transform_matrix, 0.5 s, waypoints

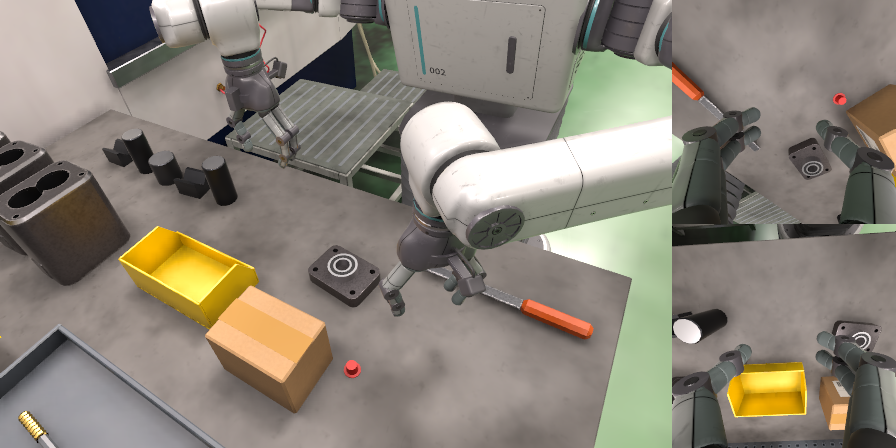R 518 -228 182, 0 0 -100, 0 100 0, 72, tips 0 -45 145, 12 44 146, -12 44 146. L 634 133 129, -2 -4 -100, 75 -66 1, 62, tips 0 45 146, 12 -34 147, -12 -34 147. Camera 963 257 612, -56 -45 -70, -54 84 -11
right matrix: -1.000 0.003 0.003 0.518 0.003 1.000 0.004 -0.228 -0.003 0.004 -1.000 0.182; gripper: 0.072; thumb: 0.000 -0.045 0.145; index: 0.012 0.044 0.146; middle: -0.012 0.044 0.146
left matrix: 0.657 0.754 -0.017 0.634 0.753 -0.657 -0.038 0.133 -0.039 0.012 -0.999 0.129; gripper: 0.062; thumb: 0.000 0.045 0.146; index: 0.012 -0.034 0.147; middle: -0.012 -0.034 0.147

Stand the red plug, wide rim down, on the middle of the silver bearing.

right matrix: -1.000 0.002 -0.003 0.500 0.002 1.000 0.000 -0.279 0.002 0.000 -1.000 0.173; index: 0.012 0.043 0.146
left matrix: 0.329 0.944 -0.006 0.679 0.943 -0.329 -0.053 0.088 -0.052 0.011 -0.999 0.087; gripper: 0.039; thumb: 0.000 0.034 0.145; index: 0.012 -0.024 0.146; middle: -0.012 -0.024 0.146
